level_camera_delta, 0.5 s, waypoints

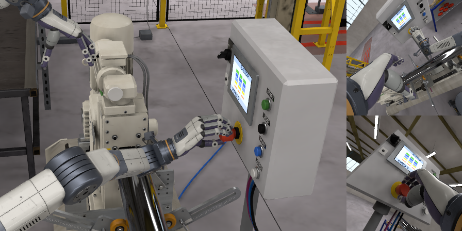R 175 787 1232, 95 23 21, 23 -97 5, 36, tips 15 24 124, 22 75 125, 4 75 125, -12 70 122, -27 72 109. L -237 610 1264, 0 100 0, -98 0 -22, 96, tips 15 12 123, 21 -106 124, 4 -106 125, -13 -107 122, -28 -104 102. Camera 2209, 3 51 86, 100 -5 0

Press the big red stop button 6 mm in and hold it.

R500500500500500501485t502526492i499484497m500492498r500500500l500500500 L500500500
